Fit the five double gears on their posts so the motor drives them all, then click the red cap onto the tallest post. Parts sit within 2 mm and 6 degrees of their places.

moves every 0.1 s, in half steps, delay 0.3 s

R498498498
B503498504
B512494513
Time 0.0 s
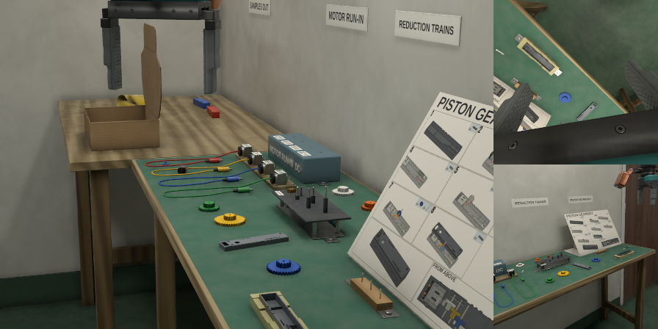C514 R475533470500600500403500525110

B525489525
B538483538
R498498504 B548479548
B555476556
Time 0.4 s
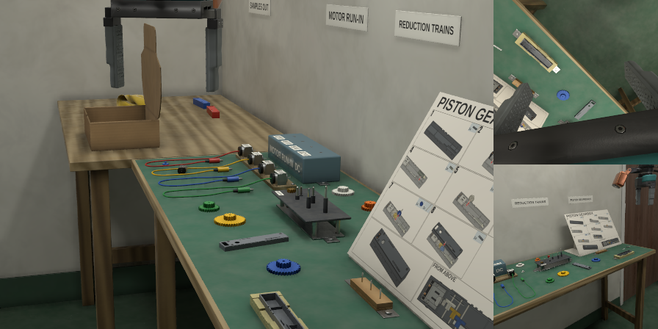C514 R476533478500600500402500522110

B559475560
B560475562
B558476560
B553478555
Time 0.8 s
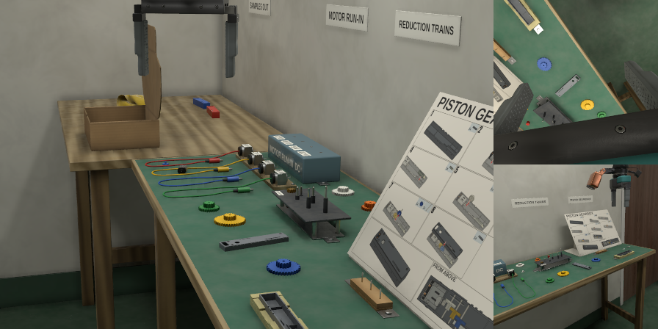C514 R479533517500600500400500507110

B545480547
B535484537
B523489525
B511495512
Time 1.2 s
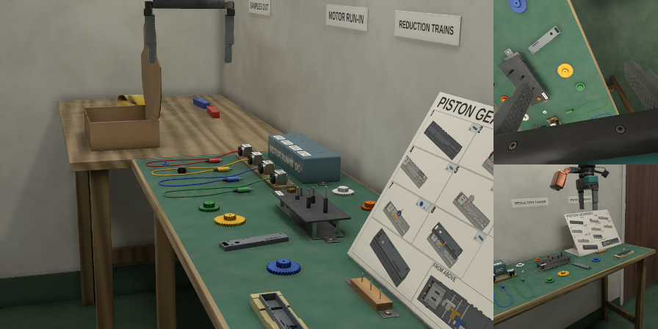C514 R476533556500600500400500491110

hold
hold
hold
hold
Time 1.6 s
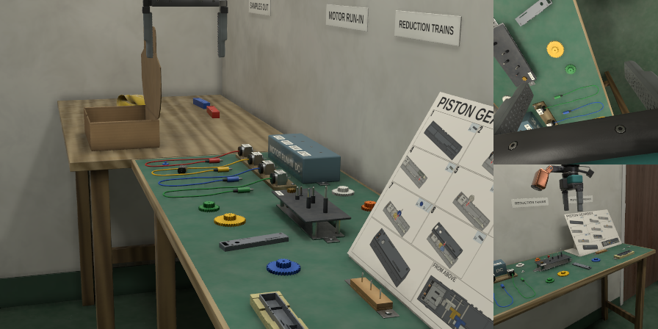C514 R473533567500600500401500486110

hold
hold
R502498518500506500460
R508502541500512500460
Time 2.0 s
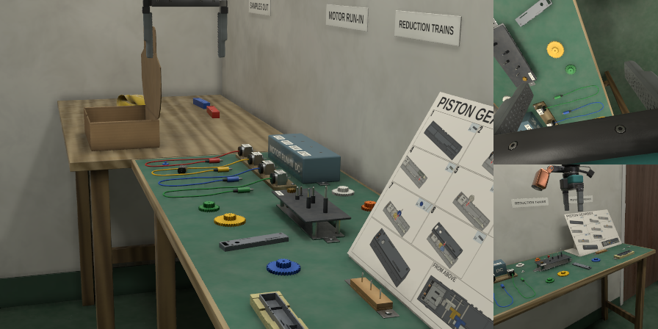C514 R474533567500600500401500486110

R516516574500520500460
R520534591500524500460
R522558595500526500470
R519580587502528500500
R514598570502530498500
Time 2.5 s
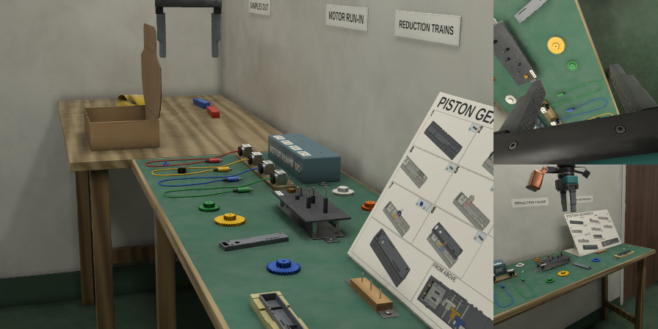C514 R476535575500600500400500494060

R510610555502532498500
R508618541500532498500
R506624533500534500500
R505624525502534500500
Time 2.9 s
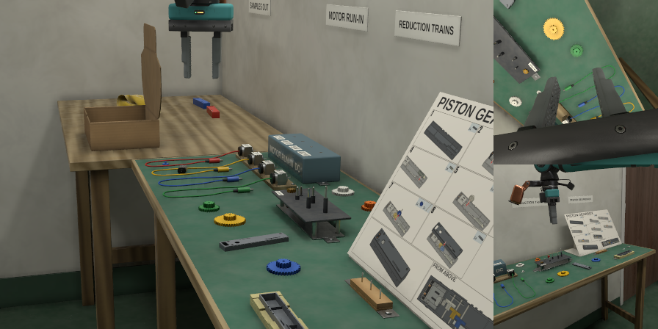C514 R479550590500600500401500512040

R504626519502534500500
R501624512502532498500
R499622506500530498500
R500608504500528498500
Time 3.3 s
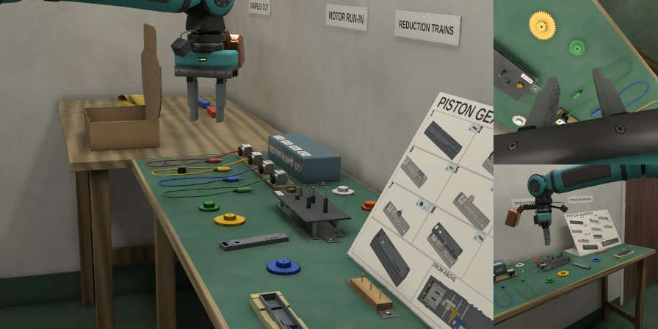C514 R481572597500600500405500532040

R500594502500526500500
R500570500502522500500
R498548498502518500500
R498522498
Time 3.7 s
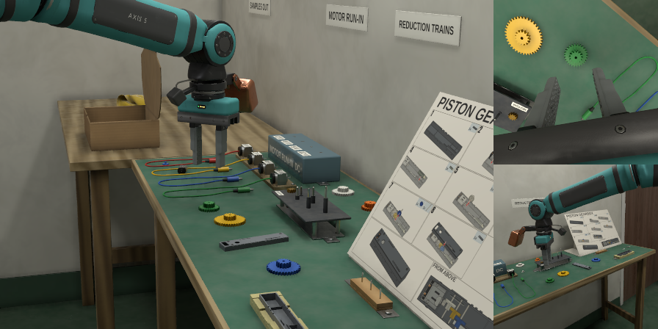C514 R481593598500600500413500549040

R498508498500506500500
hold
hold
R498496498
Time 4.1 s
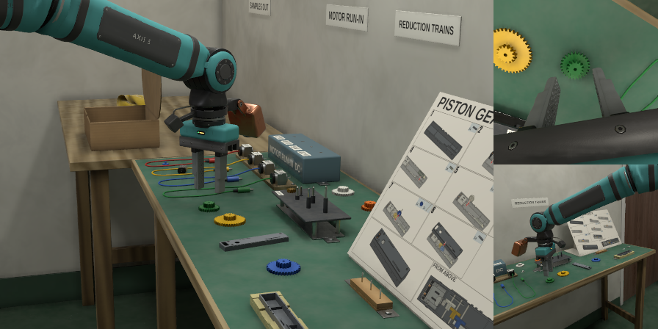C514 R481602598500600500418500558040

hold
hold
R498496498
R496494496
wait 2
R498496498
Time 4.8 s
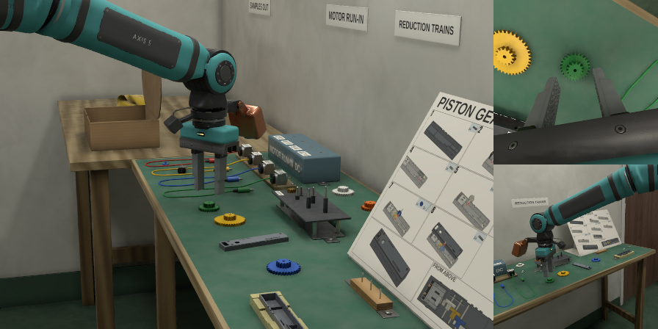C514 R481602598500600500419500558040

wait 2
R498508498500496500500
R498520498500492500500
R498528498500488500500
R500528498500488500500
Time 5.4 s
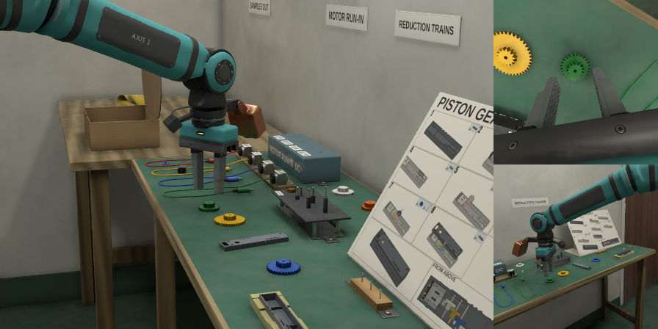C514 R481602598500600500419500558040

R498524498
R498518498500496500500
hold
hold
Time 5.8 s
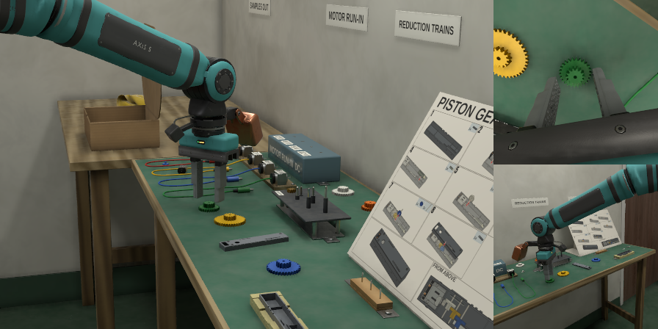C514 R481607598500600500415500553040

hold
R500498498500500498471
hold
hold
hold
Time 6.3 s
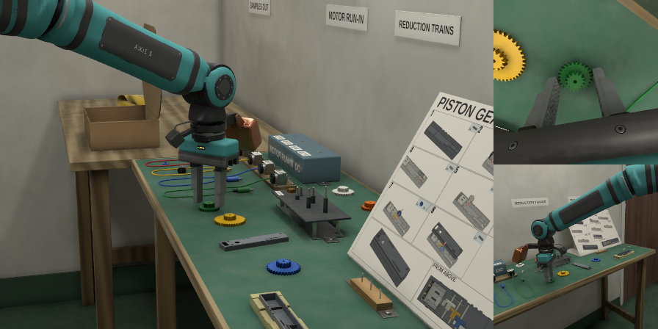C514 R481608598500600500415500552040

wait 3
R498474498502502500500
R502448498502504502500
R514414498502508502500
R530394497500512500500
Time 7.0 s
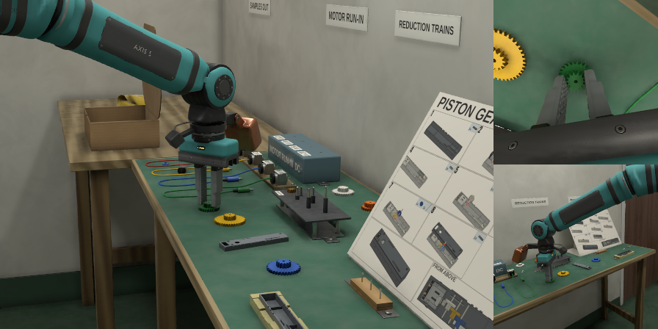C514 R481608598500600500415500552022

R559392496500516500500
R583404497500518500500
R609434496500520500500
R625460496498522498500
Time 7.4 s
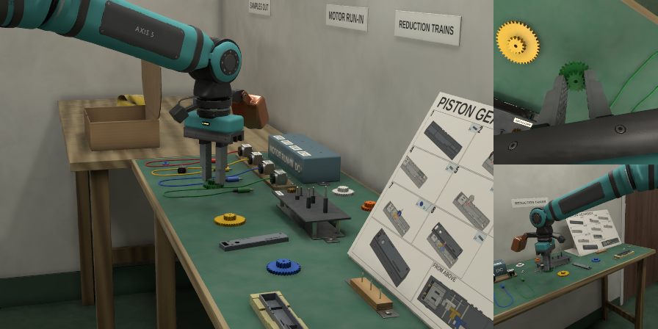C514 R486591598500600501418499558022

R631480496498522498500
R629492496498522498500
R619500497500520498500
R601504495500520498500
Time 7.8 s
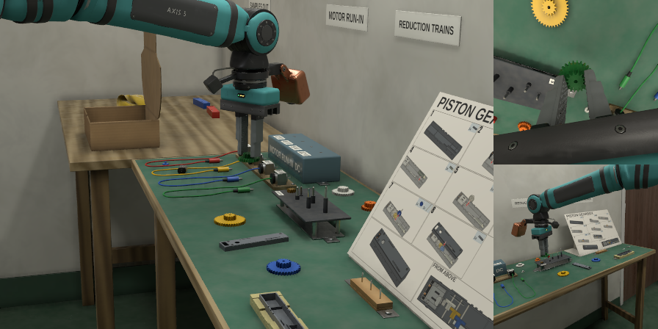C514 R507583597500600500426500568022

R575506496500516498500
R549508495500514500500
R524504499
R508502499500504500500
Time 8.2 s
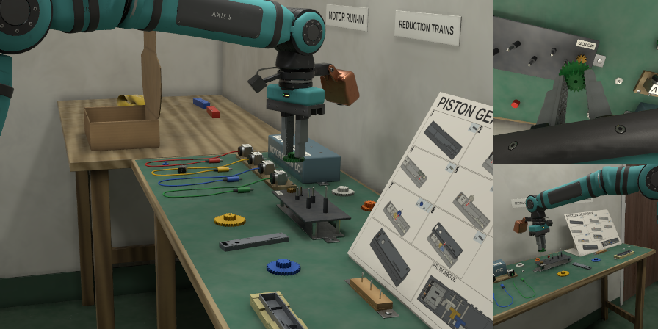C514 R526583597500600500435500576022

hold
hold
R491510491
R484526484500496500500
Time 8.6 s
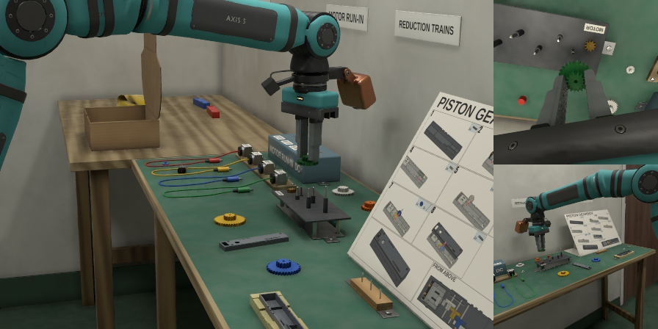C514 R529584597500600500438500579022

R480538482
R484542484500494500500
R491536491
R494526495
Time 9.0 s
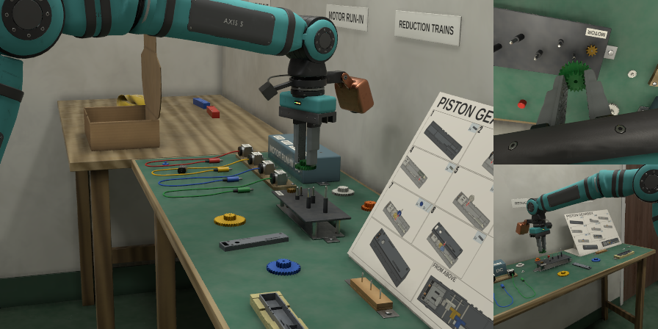C514 R527588595500600500437500578022

hold
R498502498
hold
hold
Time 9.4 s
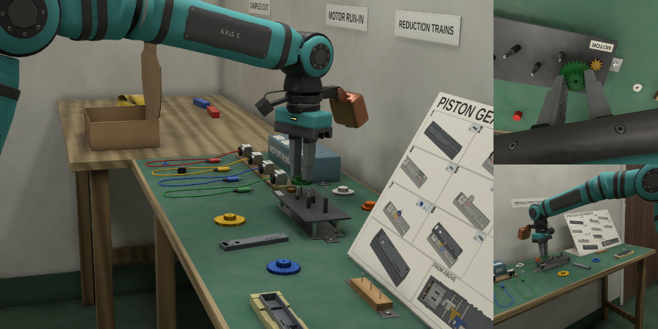C514 R526594594500600500436500577022

R498498498
R498502498
R498506498
R500508498
R500508498
R498508498
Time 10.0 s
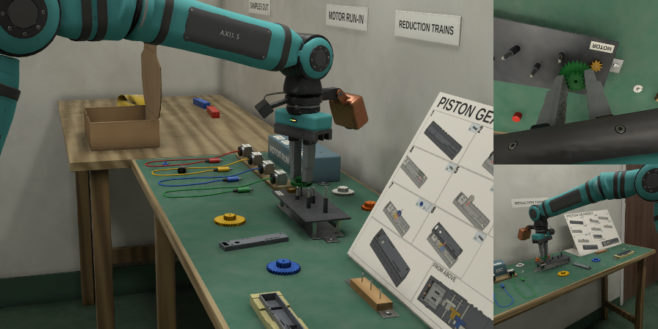C514 R526595594500600500436500577022

R498510498
R498510498
R498510498
R498508498
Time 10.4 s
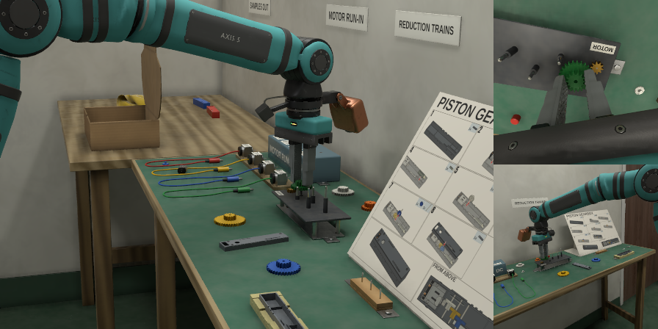C514 R526597594500600500436500577022

R498506498
R498504498
R498502498
R498500498
